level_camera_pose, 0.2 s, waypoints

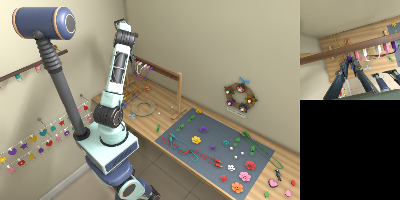R -180 773 1356, 13 98 15, 72 1 -69, 14. Base. Camera 1123, -5 65 76, 100 7 0
R455693589513598515572501431014 B500500500

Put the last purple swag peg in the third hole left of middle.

R456694590513598515572501431000
